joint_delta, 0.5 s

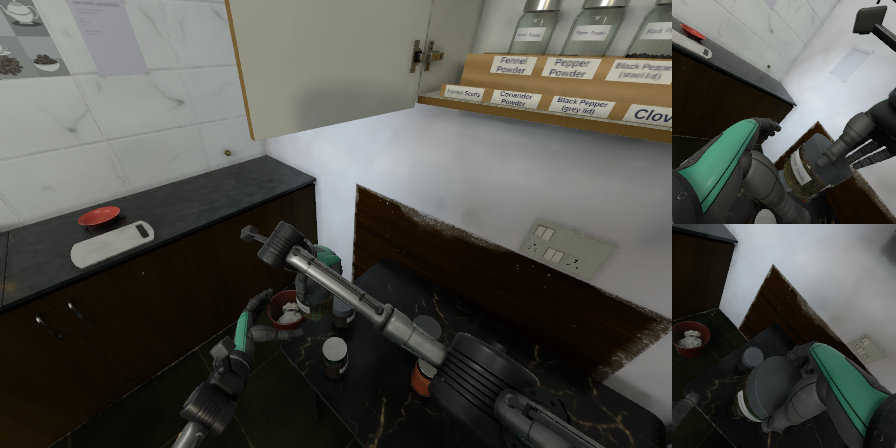R joints 45 -4 -56 77 -2 -102 79, 509 49 1059, 0 0 -100, 86 -51 0, 85, tips 15 -4 125, 21 96 125, 4 95 126, -13 89 122, -28 91 109. L joints -21 17 -14 112 -27 -12 118, 450 119 1024, 62 -74 -26, -76 -65 0, 96, tips 15 20 118, 21 -114 120, 4 -115 121, -13 -115 117, -28 -112 97. Torso joints 453. Base. Head 0 36. Camera 89 0 1529, 81 0 -58, 0 -100 0

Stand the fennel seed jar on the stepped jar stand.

R499502502504500499498485t502545499i499469500m500484499r501496500l500500500 L526486485484498487492500t500500501i500500500m500501501r500500500l501501500 B500500500
